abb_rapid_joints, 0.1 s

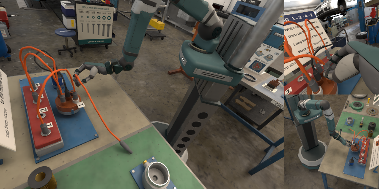R joints -24 60 112 -64 66, 610 284 978, 40 78 -48, 91 -40 12, 13, tips 15 32 124, 21 61 126, 4 60 125. Torso joints 780. Base. Camera 356 800 1403, -6 -77 -63, -97 -10 21
MoveAbsJ [-23.9,60.3,112.3,-64.3,66.3], vmax, fine, tool0;
g_MoveTo 12.9;
Set_thumb [15.0,32.5,124.2];
Set_index [20.8,60.7,125.6];
Set_middle [4.1,59.9,125.0];
Set_torso [779.7];
Set_base [0.0,0.0,0.0];

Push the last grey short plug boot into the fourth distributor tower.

MoveAbsJ [-24.4,63.0,107.9,-65.3,75.7], vmax, fine, tool0;
g_MoveTo 0.0;
Set_thumb [17.9,49.4,118.2];
Set_index [20.7,49.6,121.6];
Set_middle [4.2,53.0,122.0];
